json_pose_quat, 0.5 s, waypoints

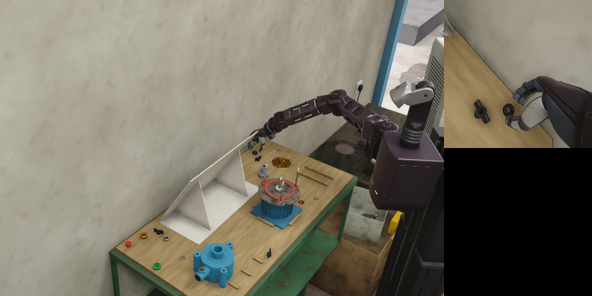R 491 -554 39, 2 -1 -100, 90 -43 2, 33, tips 13 16 104, 20 62 105, 6 61 105, -9 34 56, -18 33 50. Base. Camera 641 1308 1238, 0 -84 -54, -100 -3 5
{"arm": {"position": [0.491, -0.554, 0.039], "rotation": [0.011, 0.845, 0.534, 0.005], "gripper": 0.033, "thumb": [0.013, 0.016, 0.104], "index": [0.020, 0.062, 0.105], "middle": [0.006, 0.061, 0.105], "ring": [-0.009, 0.034, 0.056], "little": [-0.018, 0.033, 0.050]}, "base": [0.000, 0.000, 0.000]}

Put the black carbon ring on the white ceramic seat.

{"arm": {"position": [0.491, -0.555, 0.024], "rotation": [0.012, 0.845, 0.534, 0.005], "gripper": 0.021, "thumb": [0.013, 0.023, 0.104], "index": [0.020, 0.056, 0.105], "middle": [0.006, 0.055, 0.105]}}
